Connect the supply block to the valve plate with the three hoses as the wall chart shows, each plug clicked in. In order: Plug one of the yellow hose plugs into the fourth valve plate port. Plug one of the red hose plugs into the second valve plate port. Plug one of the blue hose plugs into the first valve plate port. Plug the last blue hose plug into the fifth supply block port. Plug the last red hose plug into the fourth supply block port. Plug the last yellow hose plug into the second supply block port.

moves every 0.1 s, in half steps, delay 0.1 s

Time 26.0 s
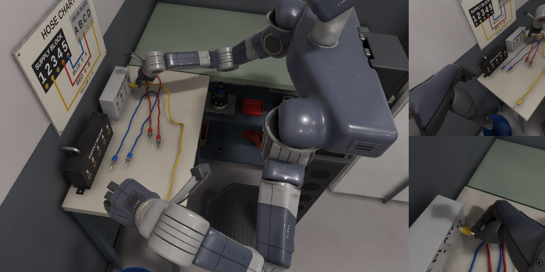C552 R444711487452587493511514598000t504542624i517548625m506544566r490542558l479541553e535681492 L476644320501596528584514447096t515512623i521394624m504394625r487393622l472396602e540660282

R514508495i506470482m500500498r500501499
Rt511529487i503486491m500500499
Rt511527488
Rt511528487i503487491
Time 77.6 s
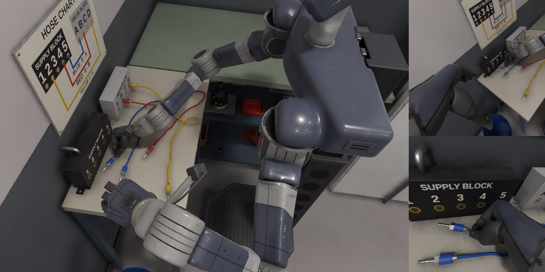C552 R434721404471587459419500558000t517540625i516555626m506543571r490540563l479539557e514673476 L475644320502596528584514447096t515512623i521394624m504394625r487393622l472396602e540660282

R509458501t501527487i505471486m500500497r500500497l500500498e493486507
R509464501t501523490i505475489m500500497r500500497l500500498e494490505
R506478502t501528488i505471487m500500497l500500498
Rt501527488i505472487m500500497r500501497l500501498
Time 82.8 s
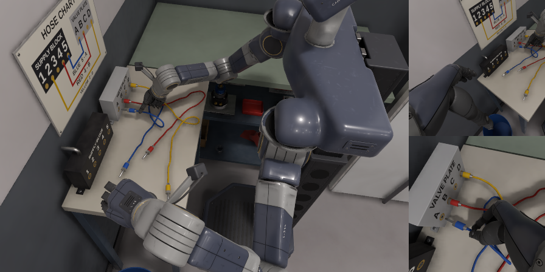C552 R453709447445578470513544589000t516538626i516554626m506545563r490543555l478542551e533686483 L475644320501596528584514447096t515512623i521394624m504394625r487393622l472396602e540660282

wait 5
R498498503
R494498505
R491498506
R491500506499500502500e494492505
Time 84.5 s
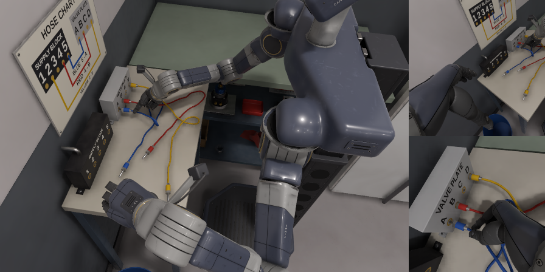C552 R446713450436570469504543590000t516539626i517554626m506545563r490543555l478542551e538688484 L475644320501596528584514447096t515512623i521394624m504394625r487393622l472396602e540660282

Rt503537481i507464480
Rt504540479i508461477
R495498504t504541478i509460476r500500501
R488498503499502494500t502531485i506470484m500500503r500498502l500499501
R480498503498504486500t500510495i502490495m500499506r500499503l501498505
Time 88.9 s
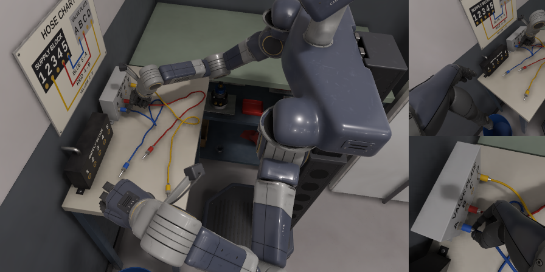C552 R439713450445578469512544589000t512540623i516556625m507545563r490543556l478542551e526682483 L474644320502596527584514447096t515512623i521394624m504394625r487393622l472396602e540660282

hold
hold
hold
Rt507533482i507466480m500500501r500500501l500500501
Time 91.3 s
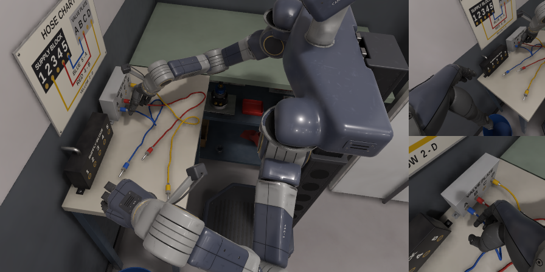C552 R445701436459582460474531591009t515530624i515564625m506543574r490540566l478539559e523677485 L475644320501596528584514447096t515512623i521394624m504394625r487393622l472396602e540660282

R506498465511466505500
R506498465511466505500
R506498465509466504500
R506498465508466506500e495490506
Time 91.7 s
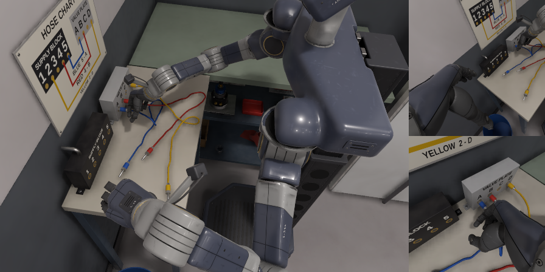C552 R446701428467584457450522584009t515530624i515564625m506543574r490540566l478539559e522676486 L475644320501596528584514447096t515512623i521394624m504394625r487393622l472396602e540660282

R505498462510464507500e494490508
R506498465509464509500e495492506
R506500465507466507500e498494506
R506500465507466507500e498494503
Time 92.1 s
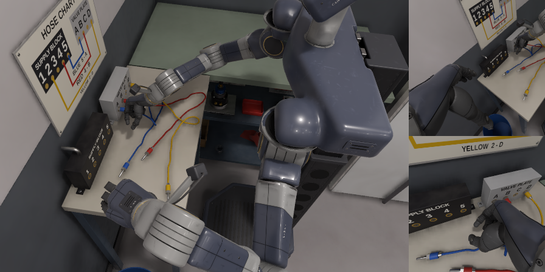C552 R447701419474586455428514568009t515530624i515564625m506543574r490540566l478539559e521674488 L475644320501596528584514447096t515512623i521394624m504394625r487393622l472396602e540660282

R507502463506466509500e498494503
R507504463506466509500e498494506
R506508465506466509500e499496504
R506514468505468511500e502498504
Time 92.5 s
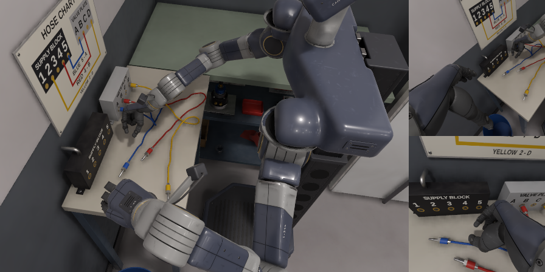C552 R448702411481587454412505547009t515530624i515564625m506543574r490540566l478539559e521673489 L475644320501596528584514447096t515512623i521394624m504394625r487393622l472396602e540660282

R506520472503474510500
R504524481501480506500
R503524490500488503500
R502518497
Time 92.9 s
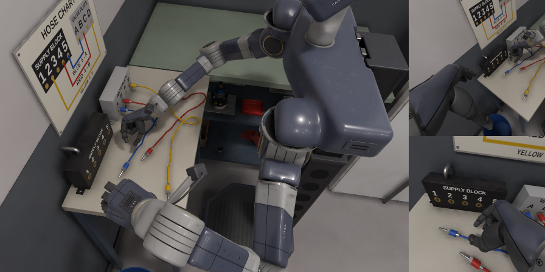C552 R448707406484587453405500533009t515530624i515564625m506543574r490540566l478539559e522674489 L475644320501596528584514447096t515512623i521394624m504394625r487393622l472396602e540660282

hold
hold
hold
hold
R499512492i500499500
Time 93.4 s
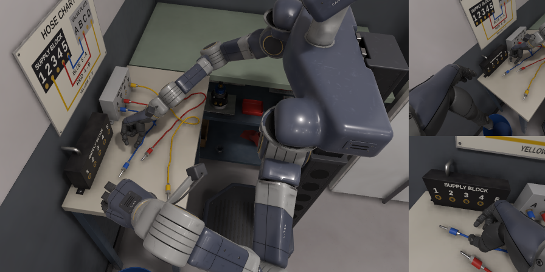C552 R448708405484587453405500532009t515530624i515564625m506543574r490540566l478539559e523674489 L475644320501596528584514447096t515512623i521394624m504394625r487393622l472396602e540660282

R495524479500502500500
R494528474
R493530475500502500500e489504475
R495528484e492504480
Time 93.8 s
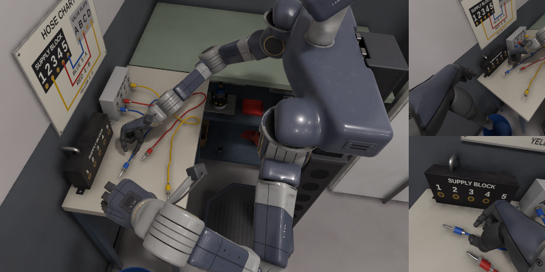C552 R447715400484587453406500534008t515530624i515563625m506543574r490540566l478539559e521676483 L475644320502596528584514447096t515512623i521394624m504394625r487393622l472396602e540660282

R499526492499502502500e499508487
R502524497
R502522497
R503518500
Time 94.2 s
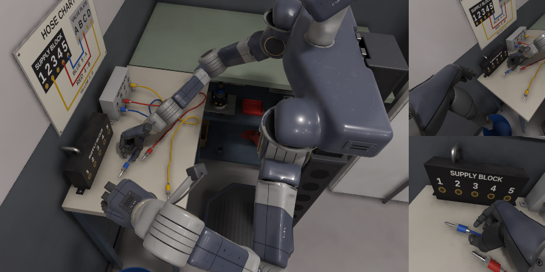C552 R446721398483586453406500534008t515530624i515563625m506543574r490540566l478539559e521678481 L475644320501596528584514447096t515512623i521394624m504394625r487393622l472396602e540660282

R502512501
R500506503
hold
Ri500501500
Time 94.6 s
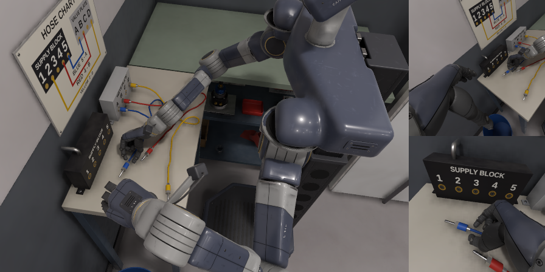C552 R446722398483586452406500534008t516530624i516563625m506543574r490540566l478539559e522678481 L475644320501596528584514447096t515512623i521394624m504394625r487393622l472396602e540660282

hold
Rt499503500i500496500
Rt499504500
Ri500495500
Rt499505500i501495500
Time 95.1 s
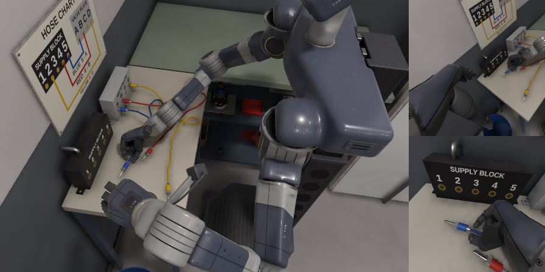C552 R446722398483586452406500534004t516532624i516560626m506543574r490540566l478539559e522678481 L475644320501596528584514447096t515512623i521394624m504394625r487393622l472396602e540660282

Ri501495500
Rt498504500i500494500
Rt498505500i500495500
Rt498505500i500494499
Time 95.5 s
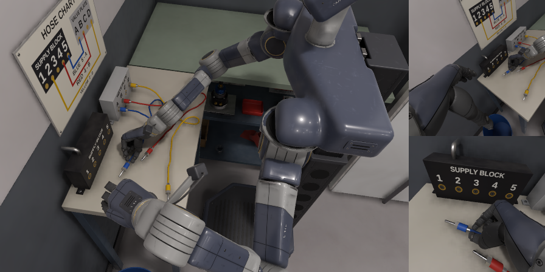C552 R446722398483586452406500534000t517535625i516554626m506543574r490540566l478539559e522678481 L475644320501596528584514447096t515512623i521394624m504394625r487393622l472396602e540660282

Rt498507499i501493498
R502506501t498508499
Rt499511497i502491497
Rt501526489i505475489m501500498r500500498l501500498
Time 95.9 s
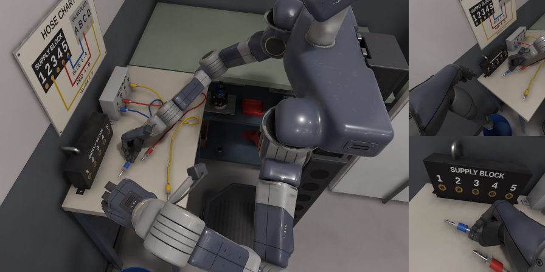C552 R446721398483586452406500534000t517537626i516554626m506543574r490540566l478539559e522678481 L475644320501596528584514447096t515512623i521394624m504394625r487393622l472396602e540660282

Rt503539480i508462478m501500497r500500497
R500506503t504543475i509458473m500500497r500500497l501500497
Rt504543476m500500497r500500497
Rm500500497r500500497l501500498
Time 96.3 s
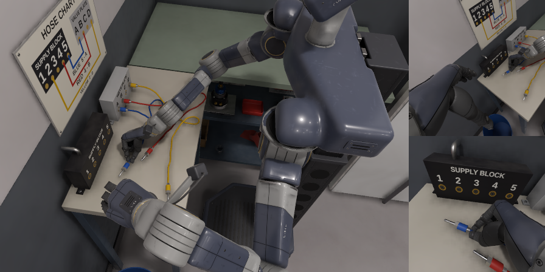C552 R446722398483586452406500534000t517537625i516553626m506543570r490540563l479540556e522678481 L475644320501596528584514447096t515512623i521394624m504394625r487393622l472396602e540660282

Rm500500497r500500497l500500498
R500502503m500500497r500500497l500500498
R500496503m500500497l500500498
R500480503m500500497r500501497l500501498
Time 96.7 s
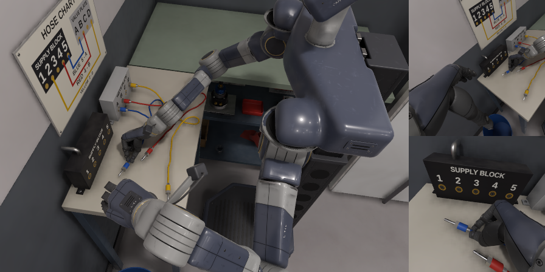C552 R446721398483586453406500534000t516537625i516553626m506544566r490540559l479540554e521678481 L475644320501596528584514447096t515512623i521394624m504394625r487393622l472396602e540660282

R503462502t504540478i509461476m500500497l500501498
R503458502t503533485i507468483m500500497r500501498l500501498e485482507
R502464501t501525490i505475489r500501498l500501498
R502478501t501523491i504477490m500501499
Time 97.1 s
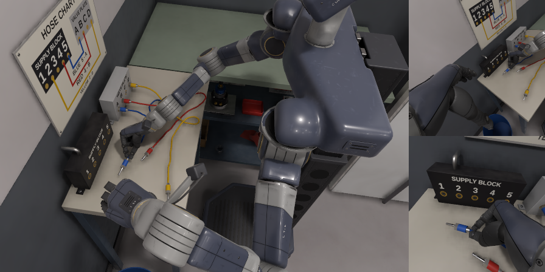C552 R446714398483586453406500534000t516537625i516553626m506544563r490541556l478541551e519675482 L475644320501596528584514447096t515512623i521394624m504394625r487393622l472396602e540660282

Rm500502499r499501499
Rr499502500
hold
Rm500500501
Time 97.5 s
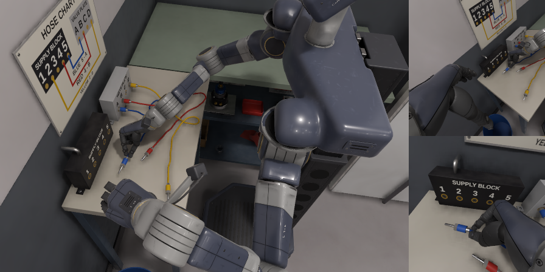C552 R446713398483586453406500534000t517537626i517553626m506546562r490543556l478542550e519675482 L475644320501596528584514447096t515512623i521394624m504394625r487393622l472396602e540660282

hold
hold
hold
R504478508498510496500
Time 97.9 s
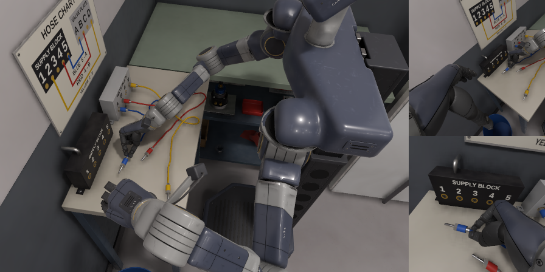C552 R446713398483586453406500534000t517537626i517553626m506545563r490543556l478541550e519675482 L475644320501596528584514447096t515512623i521394624m504394625r487393622l472396602e540660282

R507458515496522492500
R505450516495528489500t501526490i504475489l500500501
R506450519494530488500t501530487i505471486e479484488
R506462519491530489500t502533484i506468483e484486491
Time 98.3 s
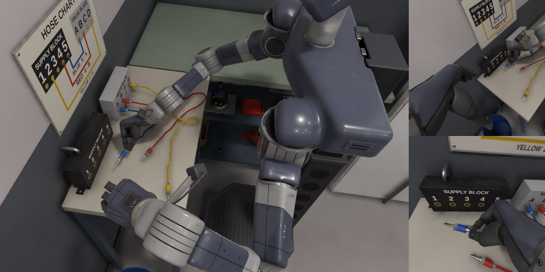C552 R447703402480586453415509552000t516536626i516553626m506545563r490543556l478542551e516673480 L475644320501596528584514447096t515512623i521394624m504394625r487393622l472396602e540660282

R506476519491530489500t503537481i507465480
R506490522491532489500t504540479i508462477
R506496522490532490500t504543476i509459474
R508500520490532490500
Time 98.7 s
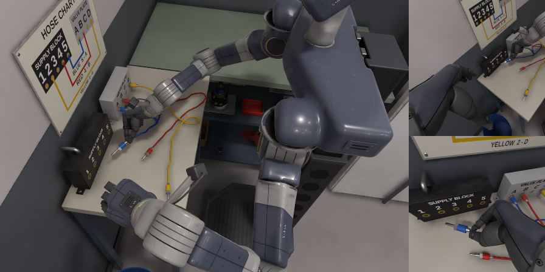C552 R447700406476584452431520570000t516537625i517553626m506545563r490543556l478542551e516674478 L475644320502596528584514447096t515512623i521394624m504394625r487393622l472396602e540660282

R508500520490532490500t504541478i508461476
R508500520490532490500t503533484i507468483m500500499r500500499l500501499
R508500520489530492500t501526490i504476489m500500498e499502492
R506500522487530493500t501524491i504478490m500500499
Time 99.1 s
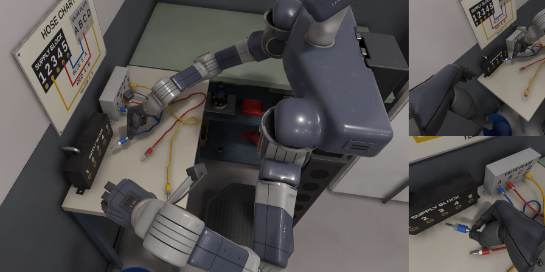C552 R449700410470582451452531582000t516537625i517553626m506545562r490543555l477542550e516676475 L475644320501596528584514447096t515512623i521394624m504394625r487393622l472396602e540660282

R506498522487532493500
R508498520488532496500m500500501
R508500520488532496500
R509502519486530495500l501499501
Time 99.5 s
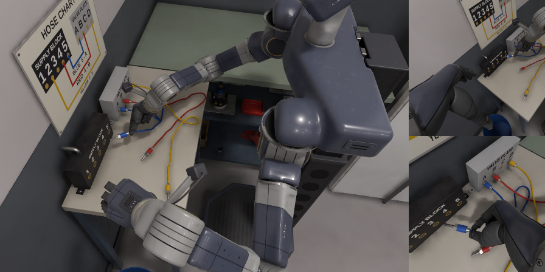C552 R449700415461579452474541588000t516537625i517554626m506545562r490543555l477542550e518678473 L475644320501596528584514447096t515512623i521394624m504394625r487393622l472396602e540660282

R506504519486530495500
R506510519487532498500e510510497
R508516520486532499500
R508520520486530499500
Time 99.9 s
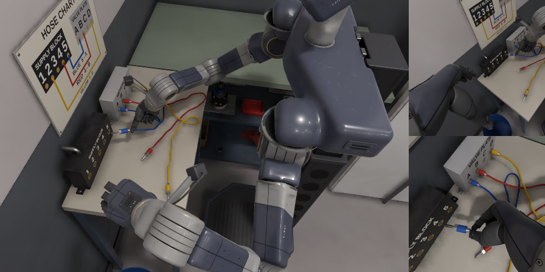C552 R450702419451574454497551586000t516537625i517554626m506545562r490543555l478542551e521681473 L475644320502596528584514447096t515512623i521394624m504394625r487393622l472396602e540660282

R504524518487528501500
R499526514490522500500
R495526511494514501500
R493522507497506500500
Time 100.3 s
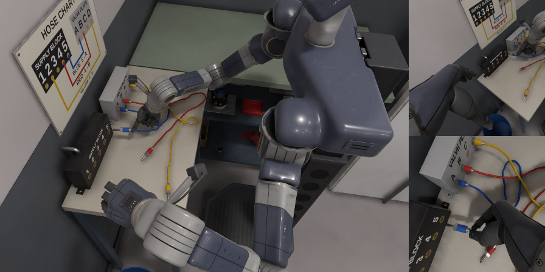C552 R449708422444571458511557582000t516537625i517554626m506545562r490543555l478542551e525685471 L475644320501596528584514447096t515512623i521394624m504394625r487393622l472396602e540660282

R492518504
hold
R500502503
hold
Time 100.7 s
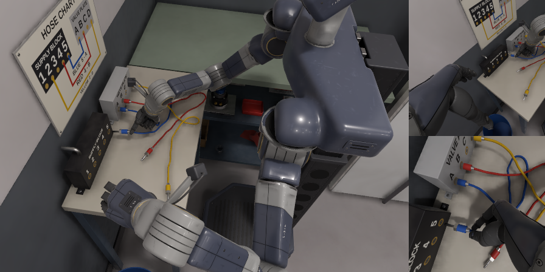C552 R448711422443571458511557581000t516537625i517554626m506545562r490543555l478542551e525686471 L475644320502596528584514447096t515512623i521394624m504394625r487393622l472396602e540660282

hold
hold
R497500500
R494502501
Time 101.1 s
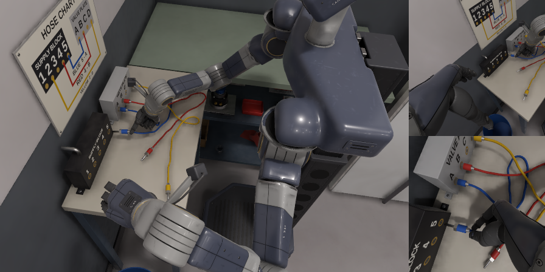C552 R447711422443571458511557581000t516537625i517554626m506545562r490543555l478542551e525686471 L475644320501596528584514447096t515512623i521394624m504394625r487393622l472396602e540660282

R492502501500502500500
R489502502
R486502499499504504500
R484504498501506508500e491494499
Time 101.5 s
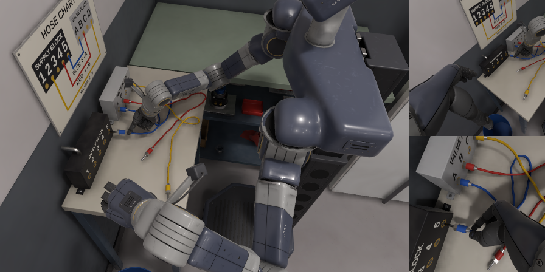C552 R444712422442570459512557581000t516537625i517554626m506545562r490543555l478542551e524685470 L475644320501596528584514447096t515512623i521394624m504394625r487393622l472396602e540660282

R482506497502510511500e492496494
R479506495501512513500e497504480
R474504498t501525490i504475489e498504476
R465502504t502529487i505471486e489494482
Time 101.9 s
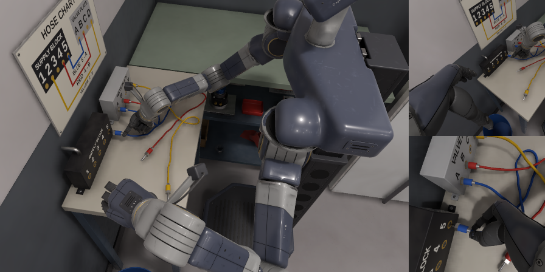C552 R440713421435567463513557581000t516537625i517554626m506545562r490543555l478542551e523685467 L475644320501596528584514447096t515512623i521394624m504394625r487393622l472396602e540660282

R464500506t503533485i506467483
R461496509t503530487i506471486m500500501r500500501
R464498509i506470485m500499502r500499501l501500501
Rt503532486i506469484r500499502
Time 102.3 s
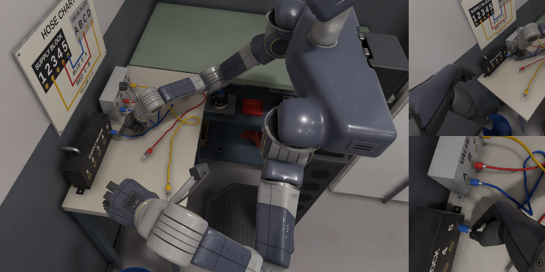C552 R436714421436567463513557581000t515537625i516554626m506545563r490543556l478541551e521683466 L475644320501596528584514447096t515512623i521394624m504394625r487393622l472396602e540660282

Rt503531486m500499502l501500501
Rt503529487i506471486
Rt502524491i504476490r500500501l500499501
Rt501518494i503482493m500500502r500499502l500499502
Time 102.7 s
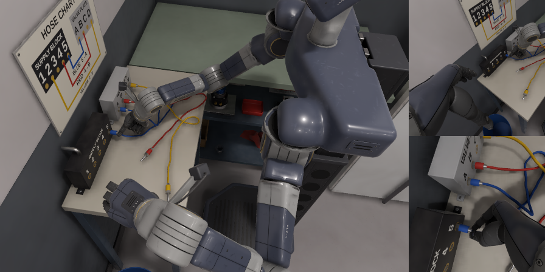C552 R436713421436567463513557581000t515537625i516553626m506544565r490542558l479541552e521684466 L476644320501596528584514447096t515512623i521394624m504394625r487393622l472396602e540660282

Rt501512496i502488496m500500503r500499502l500499502
Rm500500503r500499503l501499503
Rt506511497m500500503
Rr500500502
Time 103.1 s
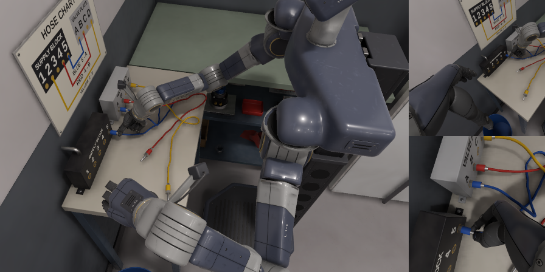C552 R435713423435567464514557581000t506538624i517551625m506544569r490541561l479540555e521683466 L475644320501596527584514447096t515512623i521394624m504394625r487393622l472396602e540660282

Rl500500501
R488506496m500500501
R484506495
R478504496
R474504498
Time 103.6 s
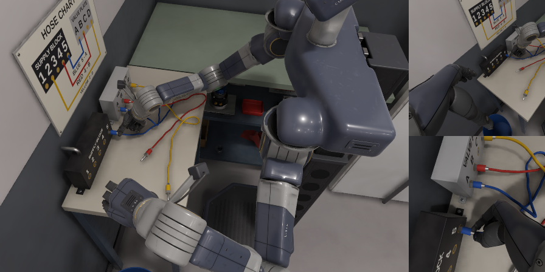C552 R435713423435567464514557581000t506538624i517551625m506544570r490541562l478539556e520683466 L475644320501596527584514447096t515512623i521394624m504394625r487393622l472396602e540660282

R475506497
R475506497r500499501
hold
hold
R496504495
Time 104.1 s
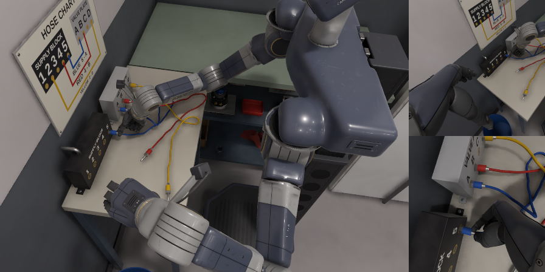C552 R434713423435567464514557581000t505538624i517551625m506544570r490540563l479539556e520682466 L476644320501596527584514447096t515512623i521394624m504394625r487393622l472396602e540660282

R512504494
R512504494
R509502494500500500500
hold
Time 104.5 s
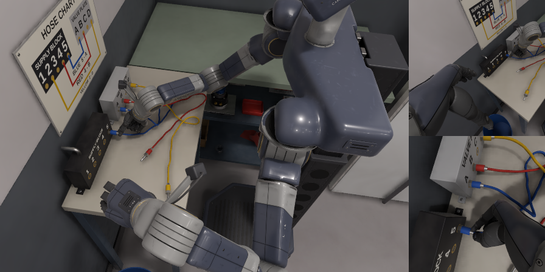C552 R435713423434566464514557581000t507538624i517551625m506544570r490540563l479539556e522684466 L474644320502596527584514447096t515512623i521394624m504394625r487393622l472396602e540660282

hold
hold
R504504495
Rt507507498i500496498m500500501l500500501
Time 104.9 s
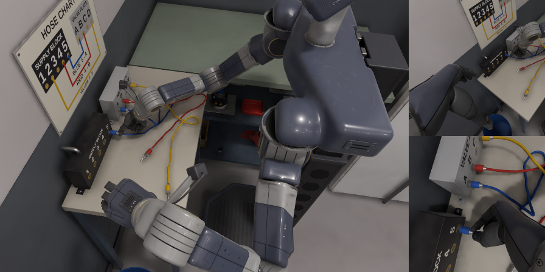C552 R436713422434566465514557581000t508538624i517550625m506544570r490540563l478539556e522684466 L475644320501596527584514447096t515512623i521394624m504394625r487393622l472396602e540660282

Rt507499500i499506500m500500503r500500502l500500502
Rt507493500i498513501m500500504
Rt507493500i498516501r500500502l500500502
Ri498515499
Ri500505499r500500501l501500501
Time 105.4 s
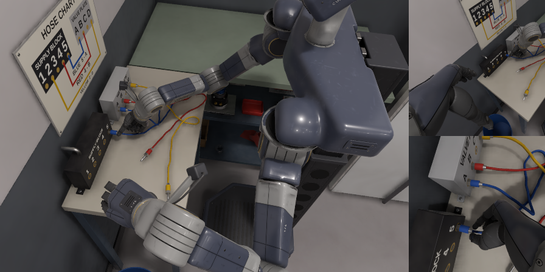C552 R436713421434566464514557581007t515531625i515563626m506544574r490540565l478539559e522684466 L475644320501596528584514447096t515512623i521394624m504394625r487393622l472396602e540660282

Ri500499500
Rt499500500i500497500
R506494502
R509486501
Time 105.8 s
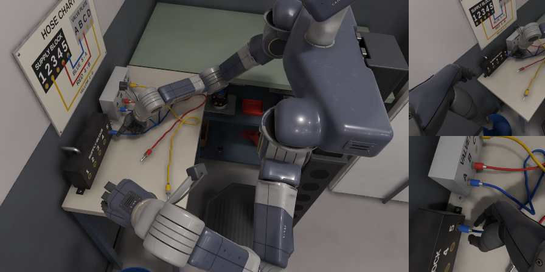C552 R436713422434566464514557581010t515529624i515564626m506544575r490540566l479539559e522684466 L475644320501596528584514447096t515512623i521394624m504394625r487393622l472396602e540660282

R512472501e493494507
R517456500502498501500e490490507
R522450501503494500500e491490506
R523456499506488499500e493490507
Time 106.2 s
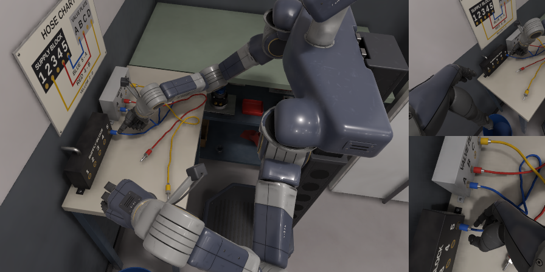C552 R439706421435566464512557581009t515530624i515564626m506544575r490540566l479539559e521683467 L475644320502596528584514447096t515512623i521394624m504394625r487393622l472396602e540660282

R524472500510480497500
R526486502512474497500
R526496502514470498500
R526498502516468499500
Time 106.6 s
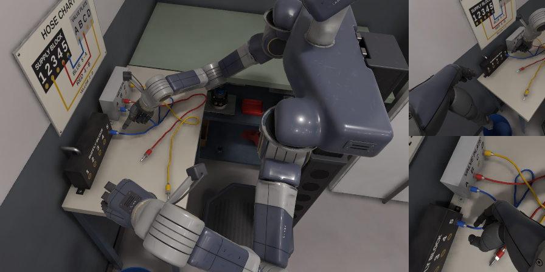C552 R445701421443571459500550587009t515530624i515564626m506544575r490540566l479539559e522683470 L475644320502596528584514447096t515512623i521394624m504394625r487393622l472396602e540660282

R526498502517468500500
R526498502516468502500
R526498499514470501500e510500524
R527498500514470501500e507498525
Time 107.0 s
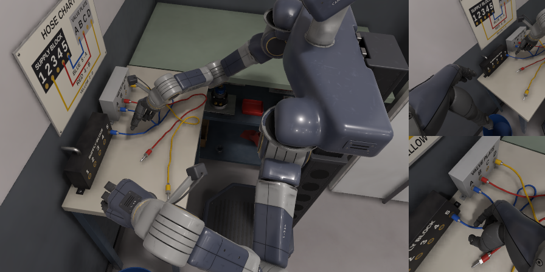C552 R450701421453576455477539589009t515530624i515564626m506544575r490540566l479539559e524684475 L475644320502596528584514447096t515512623i521394624m504394625r487393622l472396602e540660282

R526498502516468502500e512500524
R526500502515468503500e516502522
R527498500515470506500e518502523
R527498500515470506500e518502523
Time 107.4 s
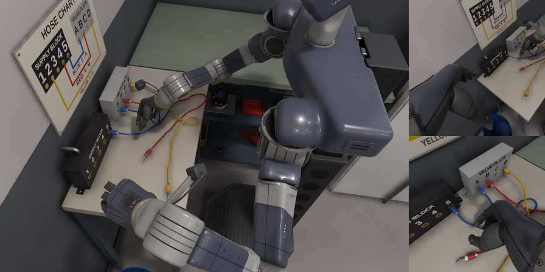C552 R456701421463581454456528585009t515530624i515564626m506544575r490540566l479539559e528684480 L475644320502596528584514447096t515512623i521394624m504394625r487393622l472396602e540660282

R527498500513468507500e520502524
R527500500513468507500e522502528
R527502500514470508500
R526504502513470509500
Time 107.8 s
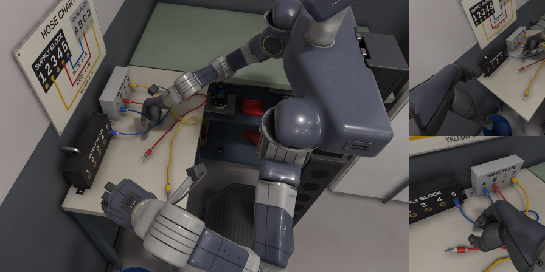C552 R462701420469584455435516574009t515530624i515564626m506544575r490540566l479539559e533684486 L475644320502596528584514447096t515512623i521394624m504394625r487393622l472396602e540660282

R528506503511468508500
R529510501510470510500e533496534
R524518500510474510500
R519524501507478507500
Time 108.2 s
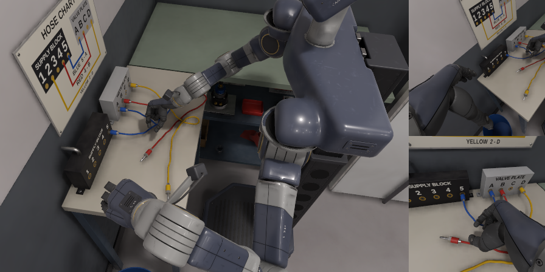C552 R468703420473586457419504558009t515530624i515564626m506544575r490540566l479539559e540684493 L475644320501596528584514447096t515512623i521394624m504394625r487393622l472396602e540660282

R513524499504486505500
R507522500
R503514502500498500500
hold
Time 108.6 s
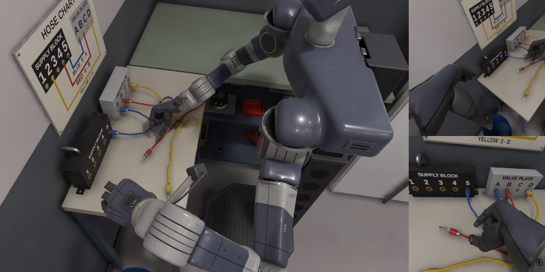C552 R470708420475587457414500551009t515530624i515564626m506544575r490540566l479539559e544685495 L475644320501596528584514447096t515512623i521394624m504394625r487393622l472396602e540660282

hold
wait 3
R500498503
hold
hold
